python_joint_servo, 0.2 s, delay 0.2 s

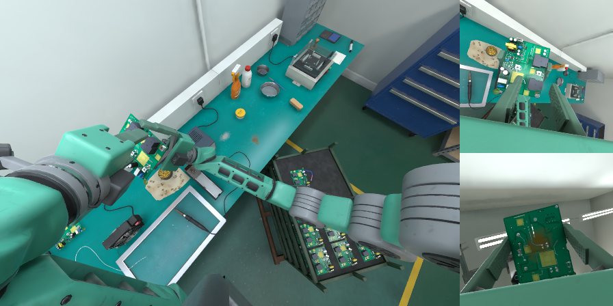R joints -15 -11 33 72 -45 73 -36, 500 -8 1279, 30 46 83, 4 87 -50, 99. L joints -23 -6 75 82 137 144 -19, 452 -10 1332, 49 -45 -75, -4 -87 49, 51. Torso joints 404. Base. Camera 237 -42 1601, 24 -27 -93, -75 -66 0
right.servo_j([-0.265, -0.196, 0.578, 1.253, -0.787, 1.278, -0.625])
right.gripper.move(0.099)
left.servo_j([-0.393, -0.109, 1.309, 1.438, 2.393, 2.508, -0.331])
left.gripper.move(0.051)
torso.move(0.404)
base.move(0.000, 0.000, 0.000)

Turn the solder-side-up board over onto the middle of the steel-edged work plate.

right.servo_j([-0.265, -0.195, 0.578, 1.253, -0.786, 1.277, -0.625])
right.gripper.move(0.090)
left.servo_j([-0.429, -0.118, 1.210, 1.493, 2.446, 2.400, -0.245])
